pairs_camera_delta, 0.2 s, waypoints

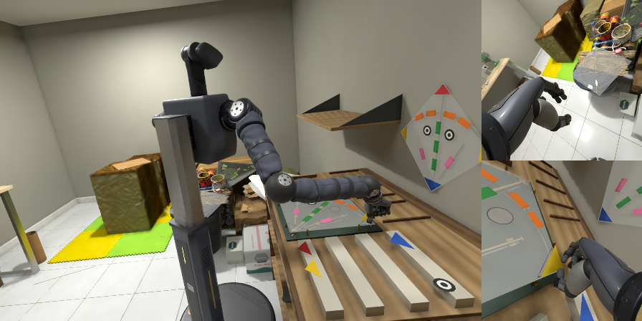R 516 235 937, 14 95 29, 70 -31 64, 5, tips 18 32 106, 18 61 107, 7 43 73, -10 41 64, -21 39 58. L -241 -61 1657, 11 96 27, 76 10 -65, 33, tips 15 -23 125, 24 -71 126, 6 -71 125, -10 -40 66, -21 -39 59. Base. Camera 1427, -11 -96 -27

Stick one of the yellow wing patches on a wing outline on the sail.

R: position x=+1 y=+7 z=+4 rotation rx=+0.1 ry=+0.1 rz=-0.2 grip=-1 thumb thumb_x=+0 thumb_y=+0 thumb_z=-1 index index_x=+0 index_y=-1 index_z=+0 middle middle_x=+0 middle_y=+0 middle_z=+0 ring ring_x=+0 ring_y=+0 ring_z=+0 little little_x=+0 little_y=+0 little_z=-1 | L: position x=-1 y=+0 z=-1 grip=+1 thumb thumb_x=+0 thumb_y=+0 thumb_z=+0 index index_x=+0 index_y=+0 index_z=+0 middle middle_x=+0 middle_y=+0 middle_z=+0 ring ring_x=+0 ring_y=+0 ring_z=+0 little little_x=+0 little_y=+0 little_z=+0 | base forward=+0 left=+0 turn_left=+0.0
